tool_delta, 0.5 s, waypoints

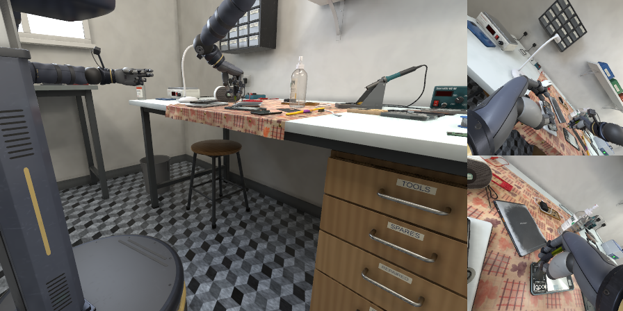R 4 40 1005, 14 99 7, 88 -16 44, 2, tips 15 38 123, 24 56 126, 6 54 124, -10 41 57, -21 40 52. L -383 -48 1109, 97 0 -24, -24 0 -97, 35, tips 15 -22 124, 24 -72 125, 6 -72 125, -10 -40 66, -22 -39 59. Base. Camera 856, 0 29 96, 100 0 0

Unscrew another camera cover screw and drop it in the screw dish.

R495498510501505457498t502516494i497487495m500495498r500502498l500502499 L499499501500500500499t500499500i500500500m500500500r500500500l500500499 B500500501
